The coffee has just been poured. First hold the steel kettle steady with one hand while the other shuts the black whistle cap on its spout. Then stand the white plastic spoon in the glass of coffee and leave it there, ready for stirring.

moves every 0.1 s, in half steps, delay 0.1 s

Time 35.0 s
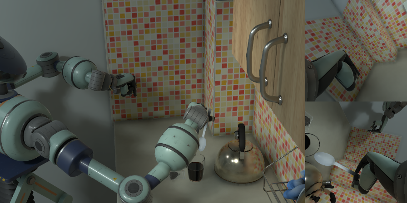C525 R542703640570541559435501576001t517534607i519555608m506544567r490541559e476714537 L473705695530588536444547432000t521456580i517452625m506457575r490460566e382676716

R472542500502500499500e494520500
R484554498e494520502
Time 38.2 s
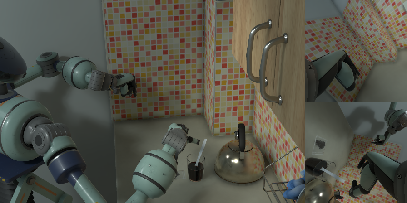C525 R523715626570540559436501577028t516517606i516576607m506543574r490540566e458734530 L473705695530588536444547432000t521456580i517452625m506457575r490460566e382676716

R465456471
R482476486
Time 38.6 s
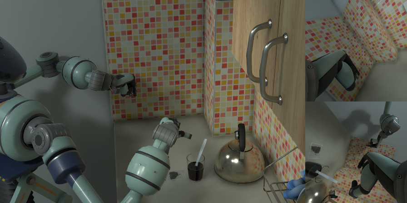C525 R517707621570540559436500576028t516517606i516576607m506543574r490540566e456735528 L473705695530588536444547432000t521456580i517452625m506457575r490460566e382676716

hold
R497498497
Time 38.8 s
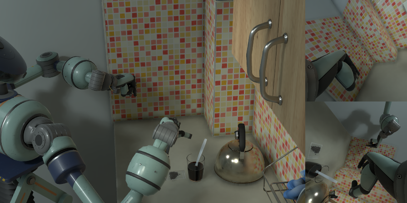C525 R517707622570541559435500576028t516517606i516576607m506543574r490540566e456735528 L473705695530588536444547432000t521456580i517452625m506457575r490460566e382676716

hold
hold
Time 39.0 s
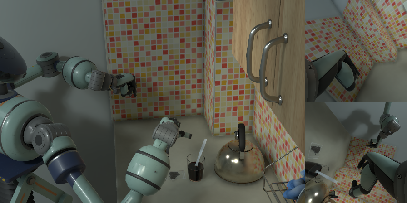C525 R517707622570540559435500576028t516517606i516576607m506543574r490540566e456735528 L473705695530588536444547432000t521456580i517452625m506457575r490460566e382676716

hold
hold
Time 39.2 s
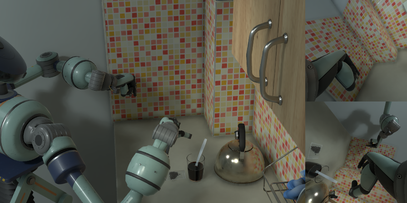C525 R517707622570540559435500576028t516517606i516576607m506543574r490540566e456735528 L473705695530588536444547432000t521456580i517452625m506457575r490460566e382676716

hold
hold
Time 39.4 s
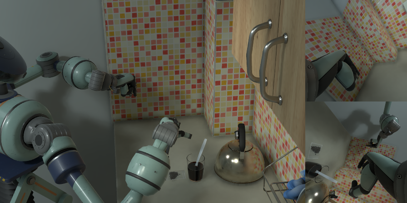C525 R517707622570540559435500576028t516517606i516576607m506543574r490540566e456735528 L473705695530588536444547432000t521456580i517452625m506457575r490460566e382676716

hold
hold
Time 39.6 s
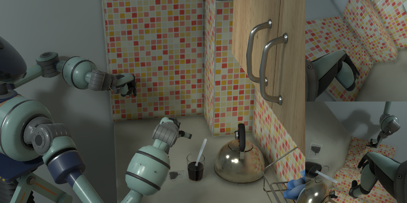C525 R517707622570540559435500576028t516517606i516576607m506543574r490540566e456735528 L473705695530588536444547432000t521456580i517452625m506457575r490460566e382676716

hold
hold
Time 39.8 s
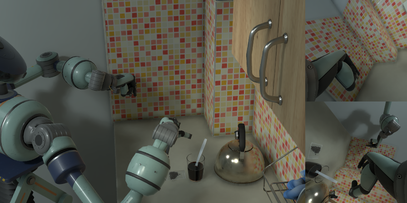C525 R517707622570540559435500576028t516517606i516576607m506543574r490540566e456735528 L473705695530588536444547432000t521456580i517452625m506457575r490460566e382676716

hold
hold
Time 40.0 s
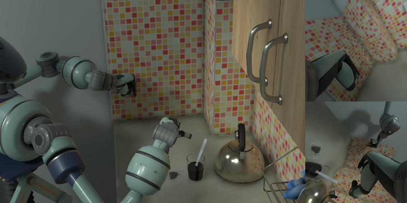C525 R517707622570540559435500576028t516517606i516576607m506543574r490540566e456735528 L473705695530588536444547432000t521456580i517452625m506457575r490460566e382676716

done
